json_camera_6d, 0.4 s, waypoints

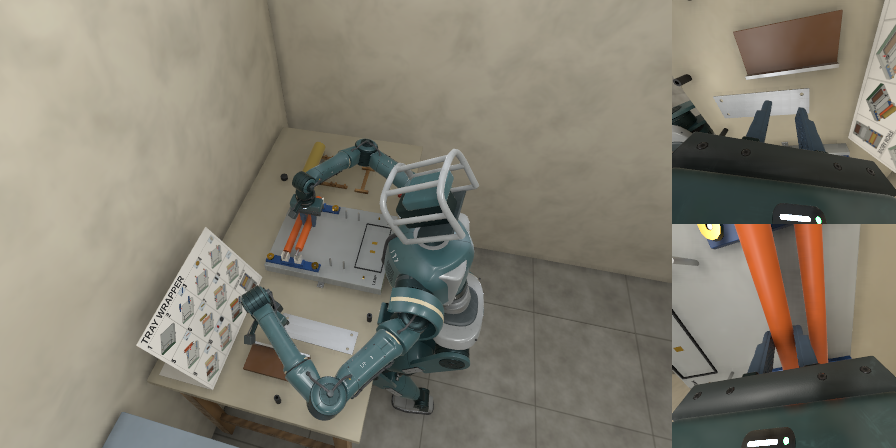R -99 -6 1562, 4 63 77, -96 -18 19, 27. L -177 313 1265, 15 55 82, -79 -43 44, 34. Base. Camera 1334, -5 -62 -78
{"right": {"position": [-0.099, -0.006, 1.562], "rotation": [-0.261, 0.755, -0.602, -0.965, -0.179, 0.194], "gripper": 0.027}, "left": {"position": [-0.177, 0.313, 1.265], "rotation": [-0.589, 0.716, -0.374, -0.793, -0.426, 0.435], "gripper": 0.034}, "base": [0.000, 0.000, 0.000]}

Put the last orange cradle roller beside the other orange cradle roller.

{"right": {"position": [-0.100, 0.004, 1.577], "rotation": [-0.268, 0.760, -0.592, -0.962, -0.184, 0.199], "gripper": 0.018}, "left": {"position": [-0.177, 0.313, 1.265], "rotation": [-0.589, 0.716, -0.374, -0.793, -0.426, 0.435], "gripper": 0.034}, "base": [0.000, 0.000, 0.000]}
